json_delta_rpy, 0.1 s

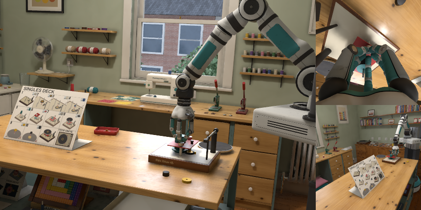R 520 213 124, 0 0 -100, 99 17 0, 13, tips 0 -14 146, 15 -5 146, 9 12 147, -9 12 147, -14 -4 147. Base. Camera -572 1287 538, 75 -64 -17, -64 -77 5

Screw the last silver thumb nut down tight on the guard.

{"arm": {"position": {"x": 0.7, "y": -0.1, "z": 0.1}, "rotation": {"roll": 0.2, "pitch": 0.1, "yaw": 11.5}}}
